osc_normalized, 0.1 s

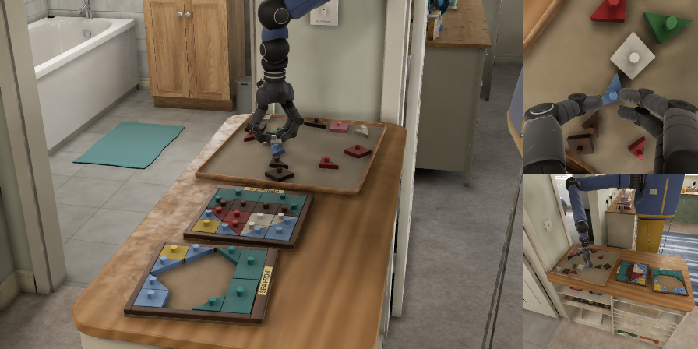R 702 -569 47, 1 0 -100, -80 -59 -1, 23, tips 0 -23 158, 15 22 160, -15 22 160. Base. Camera 439 1244 777, 15 -90 -42, -99 -16 -2

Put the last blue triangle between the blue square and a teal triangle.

[-0.005, -0.001, -0.027, 0.000, -0.001, -0.007, 0.82, 0.000, 0.019, 0.000, 0.000, -0.016, 0.000, 0.000, -0.016, 0.000, 0.000, 0.000, 0.000]
